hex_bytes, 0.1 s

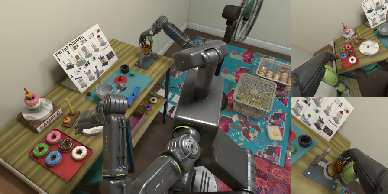R -8 860 1262, 0 100 0, -86 0 51, 50, tips 15 14 124, 22 80 126, 4 80 126, -12 73 121, -28 75 109. L -194 676 453, 0 100 0, 95 0 -30, 96, tips 15 12 123, 21 -106 124, 4 -106 125, -13 -107 122, -28 -104 102. Base. Camera 1791, -1 74 67, 100 1 0

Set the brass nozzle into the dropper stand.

800800800800800800A17800800800800800800800800800800800800800800800800800800800800800000800800800800800800800800800800800800800800800800800800
